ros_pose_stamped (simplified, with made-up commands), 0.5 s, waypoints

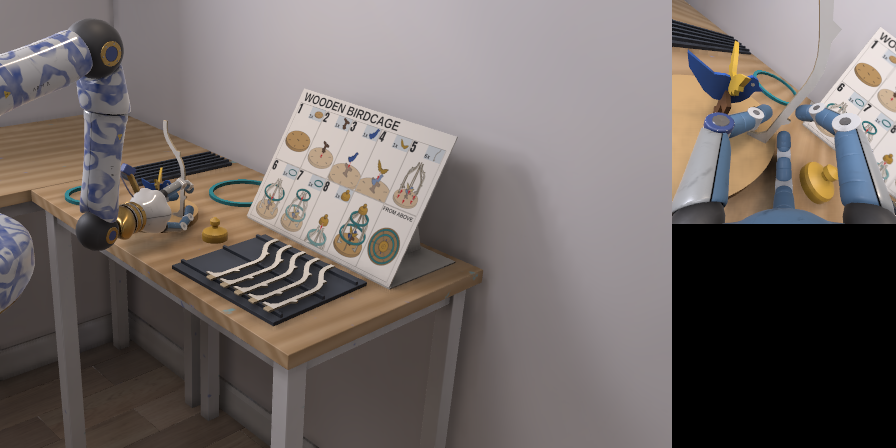R 600 194 860, 91 41 -7, 41 -91 4, 32, tips 0 -24 147, 20 12 146, -21 12 146. Base. Camera -170 -1206 1478, 60 70 -38, 78 -63 6
pose: {position: {x: 0.6002, y: 0.1939, z: 0.8600}, orientation: {x: -0.713, y: -0.168, z: -0.668, w: 0.128}}
gripper: {position: 0.0318}
thumb: {thumb_x: 0.0000, thumb_y: -0.0239, thumb_z: 0.1469}
index: {index_x: 0.0205, index_y: 0.0119, index_z: 0.1461}
middle: {middle_x: -0.0209, middle_y: 0.0118, middle_z: 0.1462}
base: {forward: 0.0000, left: 0.0000, turn_left: 0.000}

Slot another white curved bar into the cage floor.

pose: {position: {x: 0.5736, y: 0.1768, z: 0.8700}, orientation: {x: -0.713, y: -0.168, z: -0.668, w: 0.128}}
gripper: {position: 0.0309}
thumb: {thumb_x: 0.0000, thumb_y: -0.0236, thumb_z: 0.1470}
index: {index_x: 0.0199, index_y: 0.0117, index_z: 0.1465}
middle: {middle_x: -0.0199, middle_y: 0.0116, middle_z: 0.1464}
base: {forward: -0.0002, left: -0.0001, turn_left: 0.000}
